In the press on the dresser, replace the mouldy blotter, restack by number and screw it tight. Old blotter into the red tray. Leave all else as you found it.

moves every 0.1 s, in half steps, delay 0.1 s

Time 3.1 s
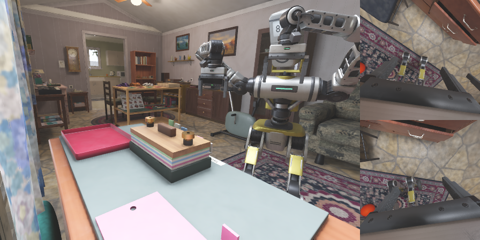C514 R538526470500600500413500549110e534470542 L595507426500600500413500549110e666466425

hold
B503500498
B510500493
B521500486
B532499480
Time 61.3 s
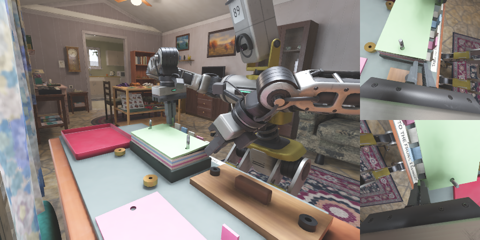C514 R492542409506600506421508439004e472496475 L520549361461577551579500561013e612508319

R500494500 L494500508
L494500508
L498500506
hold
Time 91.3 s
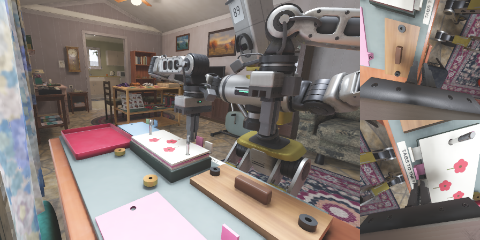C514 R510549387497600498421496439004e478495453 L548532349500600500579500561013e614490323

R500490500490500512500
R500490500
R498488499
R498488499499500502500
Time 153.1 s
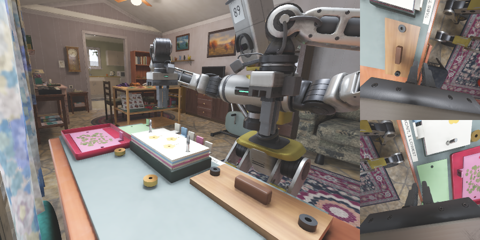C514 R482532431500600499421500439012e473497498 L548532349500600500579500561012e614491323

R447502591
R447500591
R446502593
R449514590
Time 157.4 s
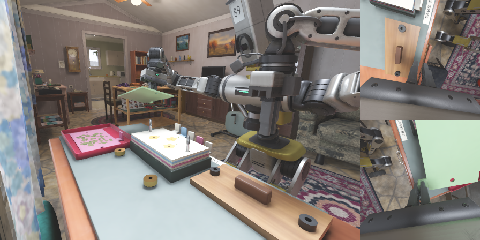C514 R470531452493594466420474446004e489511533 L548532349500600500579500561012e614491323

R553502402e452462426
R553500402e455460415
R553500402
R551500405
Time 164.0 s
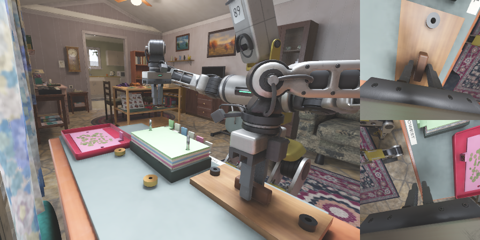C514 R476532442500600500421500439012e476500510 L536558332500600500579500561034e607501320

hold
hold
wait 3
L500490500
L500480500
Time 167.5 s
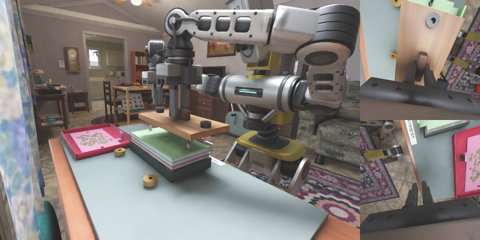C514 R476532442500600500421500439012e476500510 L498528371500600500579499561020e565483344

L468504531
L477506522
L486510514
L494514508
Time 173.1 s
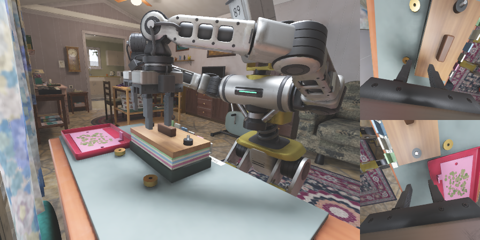C514 R465532410500600501421501439042e471495483 L486533357500600501579500561043e558488349

R457512381e525500376 L488560429
R462520390 L494578467
R471546415 L499574489
R482584449 L500554497
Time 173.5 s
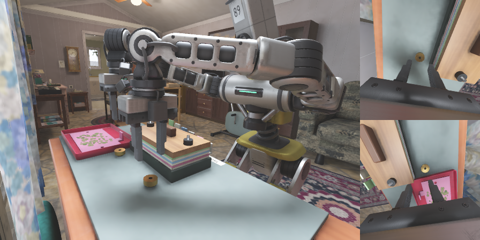C514 R457536386501600501421501439042e476495455 L484547343500600501579499561043e556496346

R489588478 L499530502
R495564493
R500534497
R500514500
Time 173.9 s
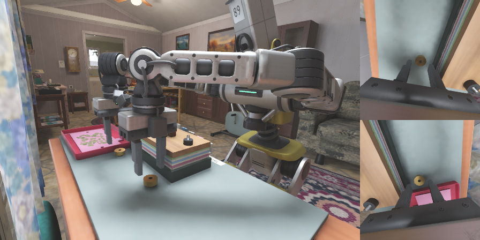C514 R455551381500600501421500439042e477503449 L484552343500600500579500561043e556500345

hold
hold
L500502500
R502510501 L500512503
R500522503 L500524503
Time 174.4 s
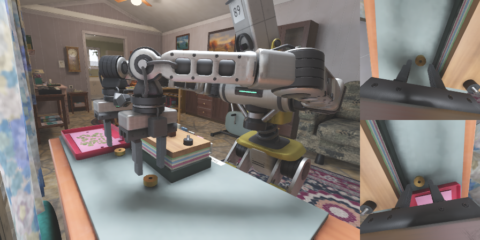C514 R455552381500600500421500439042e477504449 L484552343500600500579500561043e556500345

R500530503e495508506 L500530503e501506498
R502532501e496510505 L500532500
R502528501e497508503 L500526500
R500522500e499506504 L500522500
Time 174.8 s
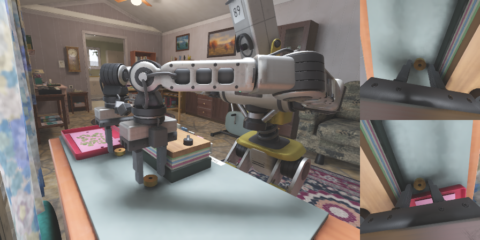C514 R455558381500600500421500439042e476507450 L484558344500600500579500561043e556502344

R500512500e499508502 L500514500
Re500502500 L500504500
hold
hold
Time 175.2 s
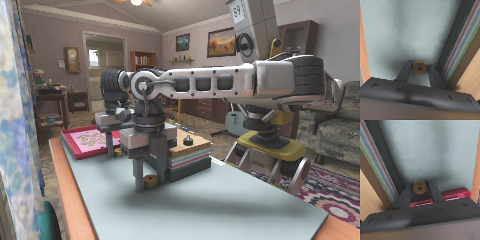C514 R455562382500600500421500439042e476508451 L484562344500600500579500561043e556503344

hold
R500500500500500500460 L500500500500500500460
R500500500500500500460 L500500500500500500460
R500500500500500500460 L500500500498500499463
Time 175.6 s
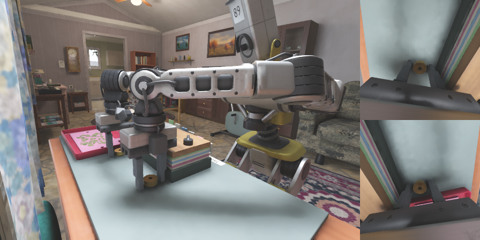C514 R455561381500600500421500439040e476507451 L484561344500600500579500561037e556503344

hold
hold
hold
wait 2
R500484500 L500484500
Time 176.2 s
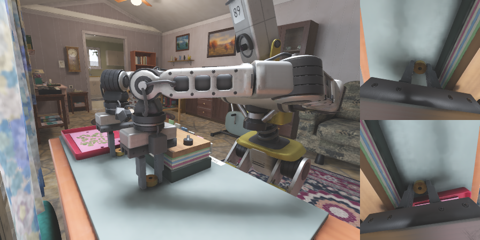C514 R455561381500600500421500439031e476507451 L484561344501600500579500561029e556503344

R500466500 L500464500
R500434500 L500432500502496501500
R500412500500492500500 L500410500500486500500
R501410498500458500500 L502416501500452500500e498458519
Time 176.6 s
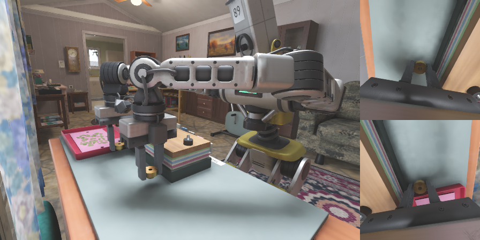C514 R455554381500600500421500439031e476504450 L484554344500600500578500562029e556500345

R502424501500424500500 L500436503500416500500e498464519
R505436504500406500500 L502450501500400500500e499472514
R511448509500402500500 L503454503500398500500e500474513
R520464516500404500500 L509462508500398500500e506476505
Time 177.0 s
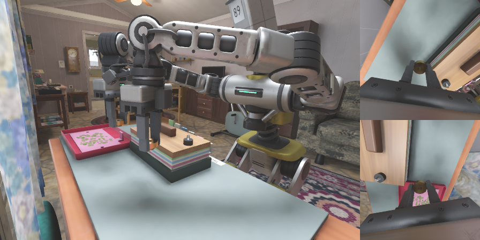C514 R455537382500600500458500409031e479497448 L484538344500600500536500593029e556492348

R528478523500404500500 L515472510500398500500e515476497
R536490529500402500500 L522482515500396500500e522476489
R539496531500402500500 L523488519500396500500e527476486
R541498533501404498500 L528494520500398500500e528476484
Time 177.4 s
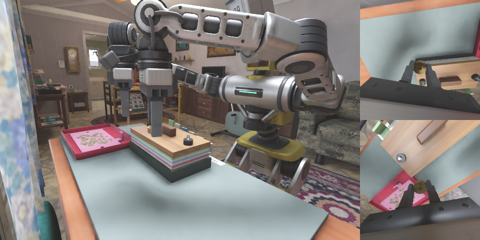C514 R461531386499600500530500405031e477495454 L487532346500600500460500592029e559487348

R542500534501404498500 L531498522500398500500e531476484
R541500533500406497500 L532500523501396498500e533476488
R539500531500410497500 L531498525502396501500e530474491
R531508525500426500500 L530498524500396500500e532472495
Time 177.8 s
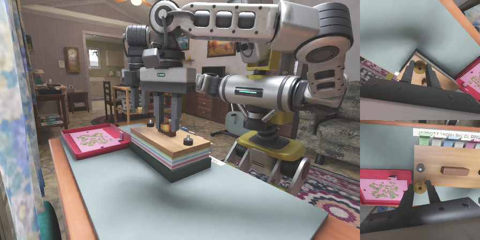C514 R470531393500600500586500449031e474496463 L494531351500600500407500538029e565481345

R523514519500446500500 L531500522500396500500e530470498
R512520510501470498500 L531500522500396500500e528470500
R505522504501488498500 L530500524500400500500e527470504
R502514501 L527506521502414501500e523474506
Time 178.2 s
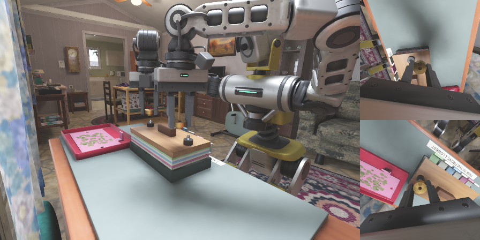C514 R476534398500600500599500489031e472498467 L501531356500600500408500461029e572475344

L520512516502432501500
L514518508501458498500
L505522504501482498500
L502516501500494500500
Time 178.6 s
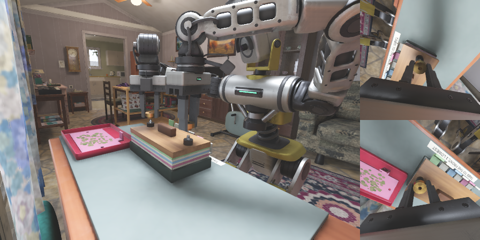C514 R476535398500600500600500490031e472499467 L505533360500600500438500421029e576471345

hold
hold
hold
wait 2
R500502500 L500502500
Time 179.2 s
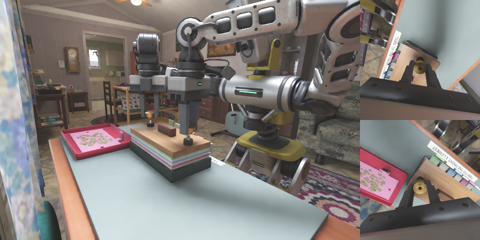C514 R476535398500600500599500490031e472499467 L506536360500600500440500420029e576472344

R500506500 L500506500
R500510500 L500510500
R500510500 L498510499
R500510500 L500510500
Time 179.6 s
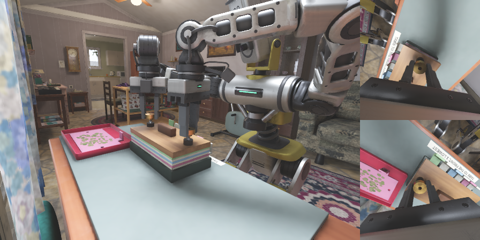C514 R476537398500600500600500490031e472500467 L505537360500600500440500420029e575472344

R500510500 L500508500
R499508502 L500506500
L500502500
R500502500500500500500
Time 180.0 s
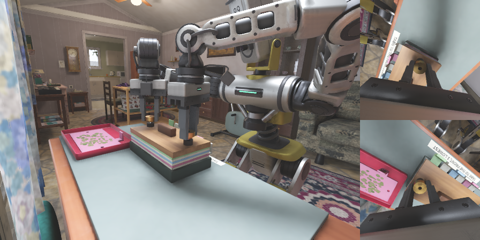C514 R476538398500600500599500490031e471501468 L505538360500600500440500420029e575473344

hold
hold
R500502500500546500500 L500502500500546500500
R500502500500592500500e502490504 L500502500500592500500e498518486
R500502500500610500500 L500502500500610500500
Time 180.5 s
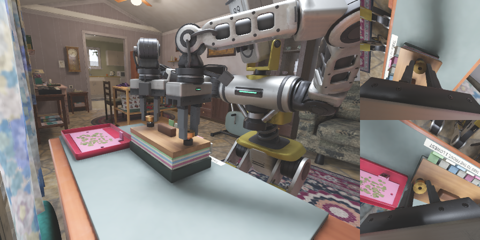C514 R476538398500600500595500467031e471501468 L505538360500600500423500436029e575474343

R500502500500612500500 L500502500500612500500
R500502500502610501500e502490501 L500502500500610500500e498520486
R500502500502610501500 L500502500500610500500
R501502498500610500500 L500502500500610500500
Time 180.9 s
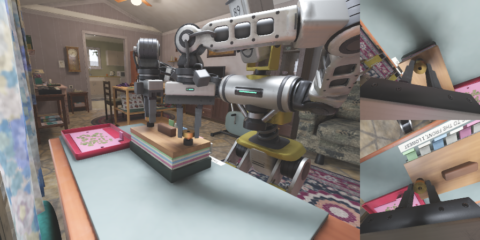C514 R476539398500600500539500408031e472499468 L505539360500600500401500513029e575478340

R501502498502610501500e503488503 L500502500500610500500e498520490
R501502498502612501500 L500502500500612500500
R501502498500612500500 L500502500500612500500e498518490
R501502498500610500500 L500502500500610500500
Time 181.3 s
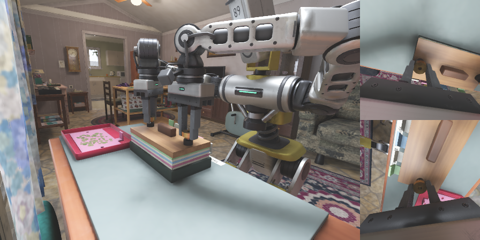C514 R476539398500600500458500409031e472496469 L505539360500600500444500583029e574483337

R501502498501610498500e504486501 L500502500500610500500e498516493
R501502498501610498500 L500502500500610500500
R501502498500610500500 L500502500500612500500
R500502497500610500500e506486499 L500502500500612500500e498516493
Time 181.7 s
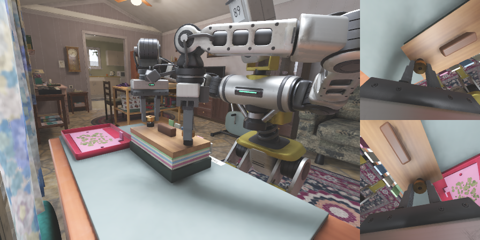C514 R476539398500600500405500470031e473494470 L505539360500600500523500597029e573487336

R500502497501612498500 L501502498500610500500
R500502497500612500500 L501502498500610500500e499514494
R500502497500610500500 L501502498500610500500
R500502497500610500500e506484499 L500502500500612500500
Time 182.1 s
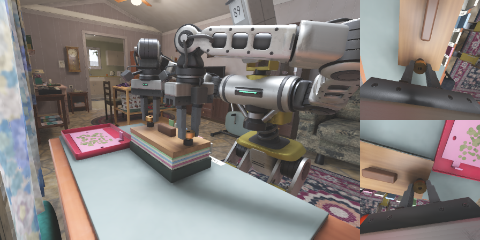C514 R476539398500600500414500551031e474491470 L505539360500600500588500548029e573490334

R500502497500612500500 L501502498500612500500
R500502497500612500500e507482501 L500502500500610500500e498510496
R498502499500610500500 L500502500500610500500
R498502499500610500500 L500502500500612500500
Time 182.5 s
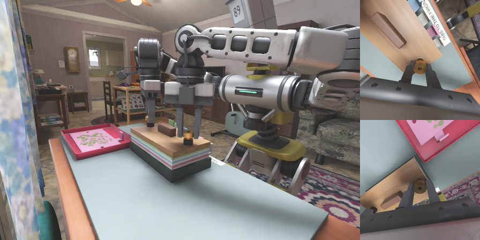C514 R476539398500600500480500598031e475487470 L505539360500600500594500467029e572494333

R498502499500610500500e508482499 L500502500500612500500e498510499
R498502499500610500500 L500502500500610500500
R498502499500612500500 L500502500500610500500
R498502499500612500500e511480499 L500502500500610500500e497508497
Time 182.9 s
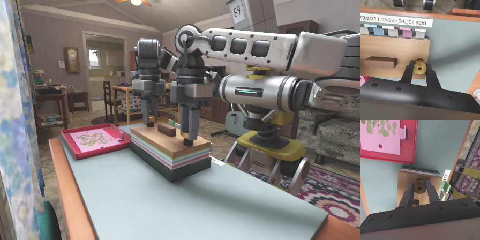C514 R476539398500600500559500581031e477484470 L505539360500600500539500408029e571496333

R498502499500604500500 L500502500500604500500
R500502500500564500500 L500502500500566500500
R500502500500522500510 L500502500500524500510
R500502500500504500508
